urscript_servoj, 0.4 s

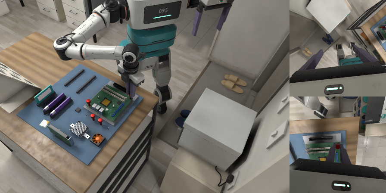R joints 74 60 -69 119 -94 100 -55, 394 -260 72, 0 0 -100, 92 39 0, 18. L joints 129 36 -86 103 128 -107 74, 346 136 327, 0 0 -100, 0 -100 0, 128. Torso joints 357. Base. Camera 1029 -497 903, -56 28 -78, 38 92 6
servoj([1.2856, 1.0406, -1.2003, 2.0748, -1.6381, 1.7447, -0.9684]) # right
rq_move(219) # right
servoj([2.2454, 0.6205, -1.5039, 1.7985, 2.2339, -1.8638, 1.2988]) # left
rq_move(0) # left
set_torso([0.357])
set_base([0.000, 0.000, 0.0000])

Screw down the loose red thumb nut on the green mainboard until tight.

servoj([1.3053, 1.0404, -1.2086, 2.0746, -1.6265, 1.7491, -0.0086]) # right
rq_move(255) # right
servoj([2.2513, 0.6163, -1.5010, 1.7861, 2.2390, -1.8727, 1.2955]) # left
set_torso([0.352])
set_base([0.000, 0.000, -0.0001])
